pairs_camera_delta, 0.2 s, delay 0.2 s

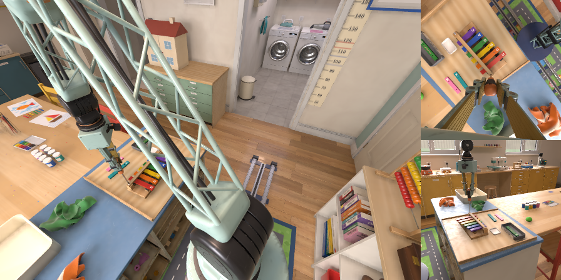R -449 113 806, 0 72 69, 29 66 -69, 32. Camera 1648, 0 -72 -69

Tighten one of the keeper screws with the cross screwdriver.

position x=+1 y=+2 z=+1 rotation rx=-0.2 ry=+26.7 rz=+25.4 grip=-32
